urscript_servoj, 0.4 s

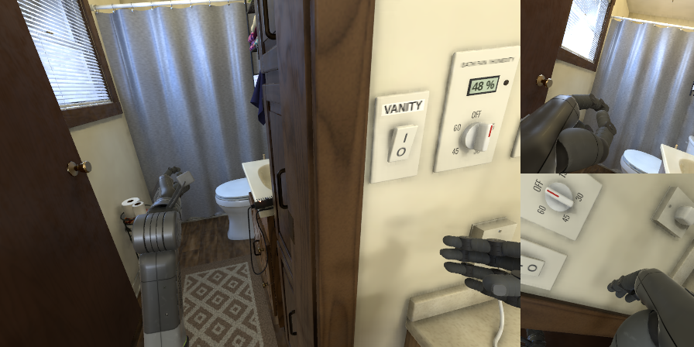R joints 142 53 -121 125 -45 5 -97, 443 -5 1092, -19 98 -4, 91 16 -38, 96, tips 15 -12 123, 21 106 124, 4 106 125, -13 107 122, -28 104 102. L joints 40 22 29 122 -10 -70 59, 517 552 1051, 90 23 -37, 3 -88 -48, 0, tips 33 -78 94, 29 -110 121, 6 -40 64, -10 -38 59, -22 -38 54. Torso joints 171. Camera 167 54 1290, 75 56 -36, 56 -82 -10
servoj([2.4787, 0.9195, -2.1182, 2.1815, -0.7810, 0.0875, -1.6988]) # right
rq_move(0) # right
set_thumb([0.015, -0.012, 0.123]) # right
set_index([0.021, 0.106, 0.124]) # right
set_middle([0.004, 0.106, 0.125]) # right
set_ring([-0.013, 0.107, 0.122]) # right
set_little([-0.028, 0.104, 0.102]) # right
servoj([0.7027, 0.3833, 0.5119, 2.1328, -0.1762, -1.2199, 1.0235]) # left
rq_move(255) # left
set_thumb([0.033, -0.078, 0.094]) # left
set_index([0.029, -0.110, 0.121]) # left
set_middle([0.006, -0.040, 0.064]) # left
set_ring([-0.010, -0.038, 0.059]) # left
set_little([-0.022, -0.038, 0.054]) # left
set_torso([0.171])

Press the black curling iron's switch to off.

servoj([2.4773, 0.9195, -2.1176, 2.1813, -0.7810, 0.0876, -1.6992]) # right
servoj([0.6621, 0.5417, 0.4601, 1.8718, 0.1352, -1.0493, 0.8533]) # left
set_thumb([0.033, -0.078, 0.095]) # left
set_little([-0.022, -0.037, 0.055]) # left
